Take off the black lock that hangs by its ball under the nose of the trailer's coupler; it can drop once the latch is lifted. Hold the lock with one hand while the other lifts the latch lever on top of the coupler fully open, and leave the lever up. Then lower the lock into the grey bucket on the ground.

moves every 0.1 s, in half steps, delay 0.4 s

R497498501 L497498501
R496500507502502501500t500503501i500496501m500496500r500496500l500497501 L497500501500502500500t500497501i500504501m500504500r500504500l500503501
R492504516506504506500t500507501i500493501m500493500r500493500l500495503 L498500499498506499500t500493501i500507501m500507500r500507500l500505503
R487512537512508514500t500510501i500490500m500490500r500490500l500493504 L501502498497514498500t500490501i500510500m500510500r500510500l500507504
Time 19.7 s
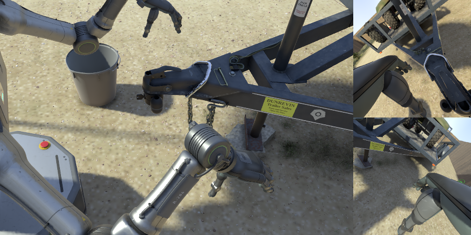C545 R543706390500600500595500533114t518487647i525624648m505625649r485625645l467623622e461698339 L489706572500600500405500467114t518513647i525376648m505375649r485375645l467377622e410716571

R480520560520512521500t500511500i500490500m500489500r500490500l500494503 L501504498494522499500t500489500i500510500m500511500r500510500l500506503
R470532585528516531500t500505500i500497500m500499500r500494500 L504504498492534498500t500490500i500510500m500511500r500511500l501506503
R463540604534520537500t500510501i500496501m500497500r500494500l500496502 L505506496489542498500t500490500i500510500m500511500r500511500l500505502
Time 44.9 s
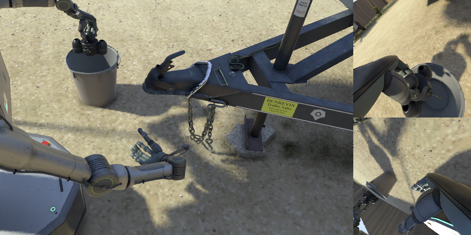C545 R468797510431474568487596524109t518492648i525616651m505620649r485620644l467618625e441749426 L394772658497599487435488425029t518466647i525419650m504420649r485428645l467425630e299700615

L503618502499500502500
L503626502
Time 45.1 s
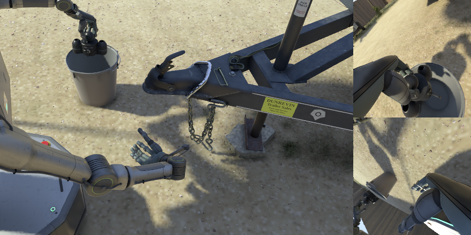C545 R468797510431474568487596524109t518492648i525616651m505620649r485620644l467618625e441749426 L394774658497599487435488425028t518466647i525419650m504420649r485428645l467425630e299701614

L504626500500500500500
L504624500500500500500
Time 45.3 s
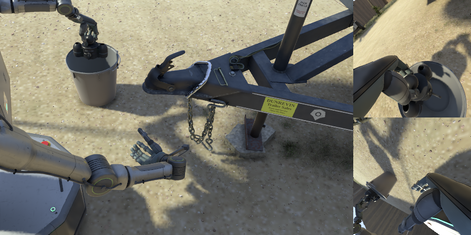C545 R468797510431474568487596524109t518492648i525616651m505620649r485620644l467618625e441749426 L394780658497599486435488425028t518466647i525419650m504420649r485428645l467425630e300706613

L503618499
L503614499500500500500
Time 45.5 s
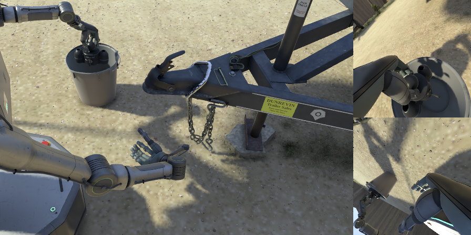C545 R468797510431474568487596524109t518492648i525616651m505620649r485620644l467618625e441749426 L394791659496599486435487425028t518466647i525419650m504420649r485428645l467425630e303716609

L503610499
L503606499
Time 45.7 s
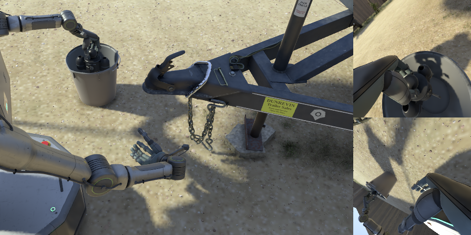C545 R468797510431474568487596524109t518492648i525616651m505620649r485620644l467618625e441749426 L394803659496599485435486425029t518466647i525419650m504420649r485428645l467425630e307724605

L503598499
L502586501500500500500
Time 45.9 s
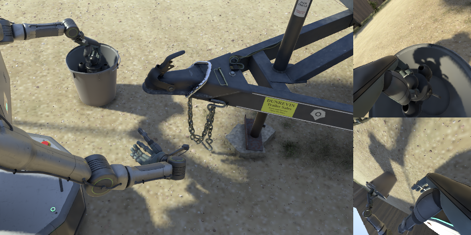C545 R468797510431474568487596524109t518492648i525616651m505620649r485620644l467618625e441749426 L395814659496599485435486425028t518466647i525419650m504420649r485428645l467425630e311731601

L502562501
L502540501
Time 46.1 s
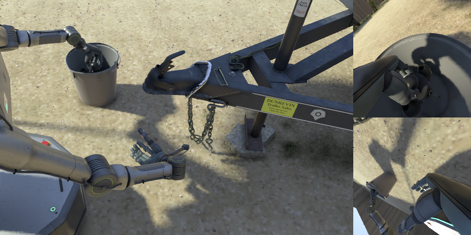C545 R468797510431474568487596524109t518492648i525616651m505620649r485620644l467618625e441749426 L395824659496599484435485426028t518466647i525419650m504420649r485428645l467425630e316737598

L500524500
L499516502
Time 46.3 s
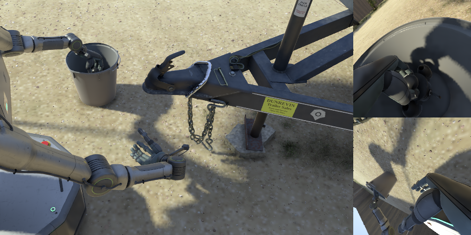C545 R468797510431474568487596524109t518492648i525616651m505620649r485620644l467618625e441749426 L395833659496599484435485426029t518466647i525419650m504420649r485428645l467425630e322741595

L499510502
L501504503
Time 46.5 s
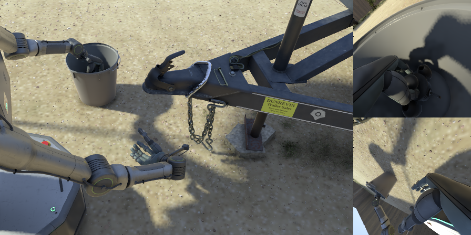C545 R468797510431474568487596524109t518492648i525616651m505620649r485620644l467618625e441749426 L395840659496599483435485426029t518466647i525419650m504420649r485428645l467425630e327743594

hold
L498498499
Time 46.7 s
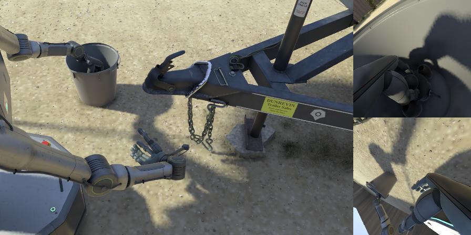C545 R468797510431474568487596524109t518492648i525616651m505620649r485620644l467618625e441749426 L395843659496599484435485426028t518466647i525419650m504420649r485428645l467425630e330744593

hold
hold
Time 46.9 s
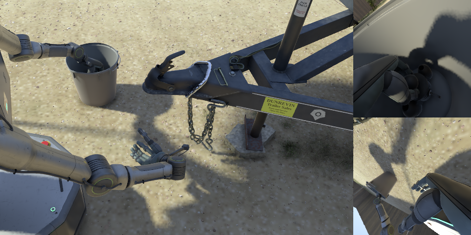C545 R468797510431474568487596524109t518492648i525616651m505620649r485620644l467618625e441749426 L395844659496599484435485426028t518466647i525419650m504420649r485428645l467425630e332745593

hold
L498506496t502482495i500512497m500505498
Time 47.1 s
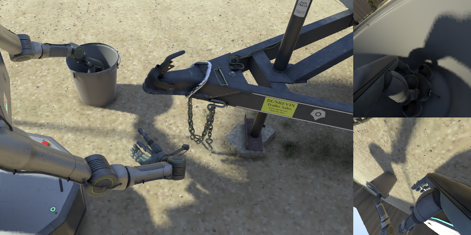C545 R468797510431474568487596524109t518492648i525616651m505620649r485620644l467618625e441748426 L395844659497599484435486426028t518466647i525419650m504421649r485428645l467425630e333745593

Lt500499500i500501500m500501500
Lt500501500i500499500m500499500r500499500l500499500
hold
Li500496501m500497501r500498500l500498500
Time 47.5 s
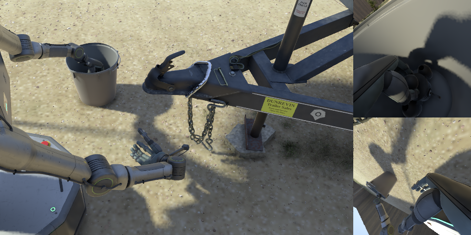C545 R468797510431474568487596524109t518492648i525616651m505620649r485620644l467618625e441748426 L395845659497599485435486426028t518467647i525420650m504421649r485428645l467425630e333745592

Lt500497499m500497501r500498500l500498500
Lt501500499i500491501m500492501r500494500l500494500
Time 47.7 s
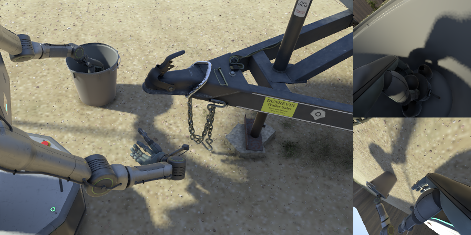C545 R468797510431474568487596524109t518492648i525616651m505620649r485620644l467618625e441748426 L395845659497599485435487426030t517469648i525420650m504421649r485428645l467425630e334745592

Lt501504499i500488500m500488501r500489500l500488500
Lt501508499i499483499m501484500r500485500l500486500
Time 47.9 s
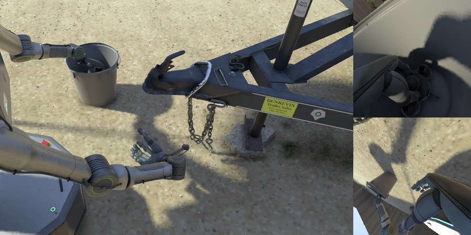C545 R468797510431474568487596524109t518492648i525616651m505620649r485620644l467618625e441748426 L396845659497599485435487426034t517473648i525421650m504421649r485427645l467425630e334745592

Lt501511500i499482499m501481500r500485500l500486500
Lt500509500i500484498m501481499r500488500l501490500
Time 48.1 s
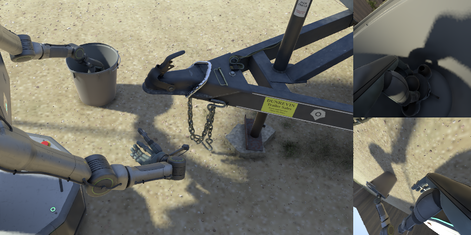C545 R468797510431474568487596524109t518492648i525616651m505620649r485620644l467618625e441748426 L396845659497599485435486426034t517473648i525420650m504421649r485425645l467423630e334745592

Lt500505501i500488499m500484500l500493500
Lt500501500
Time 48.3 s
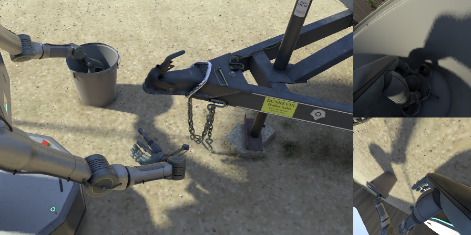C545 R468797510431474568487596524109t518492648i525616651m505620649r485620644l467618625e441748426 L396845659497599485435486426043t518475648i525414650m504415649r485418645l467415630e334745592

L496504495i500505501m500491502
Lt500499500i501509501m500501501
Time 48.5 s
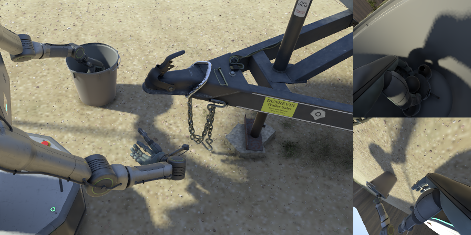C545 R468797510431474568487596524109t518492648i525616651m505620649r485620644l467618625e441748426 L396845660496599485435486426059t518482648i524403649m505406648r485408645l467407630e334745592

L497496498i501510501m500509501
L495496497i500509501m499511501
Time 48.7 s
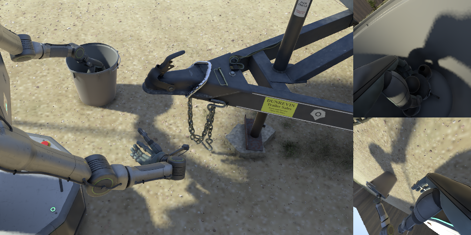C545 R468797510431474568487596524109t518492648i525616651m505620649r485620644l467618625e441748426 L396845660496599485435486426070t518485648i525395648m505399647r485404645l467402630e334745593

L495496497i500508500m499509500
L496496495i500506500m500508500
